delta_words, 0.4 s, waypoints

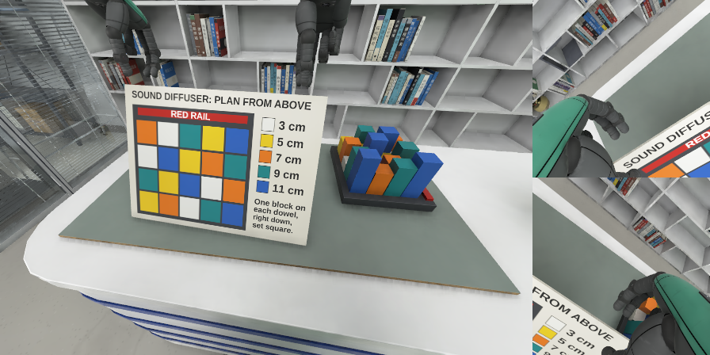R 67 89 370, -4 96 -26, 16 26 95, 45, tips 15 17 124, 24 76 126, 6 77 125, -10 40 66, -21 40 59. L -254 89 430, -5 97 -25, -17 -26 -95, 44, tips 15 -17 124, 24 -76 125, 7 -76 125, -10 -40 66, -21 -39 60. Base. Head 0 22. Camera 393, 0 66 75, 100 0 0

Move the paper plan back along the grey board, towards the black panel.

R left 1 up 12 near 9 open 11t500493500i500508500m500507500r500500500l500500500 L left 2 up 13 near 10 open 12t500508500i500493500m500492500r500500500l500500500 B500500500
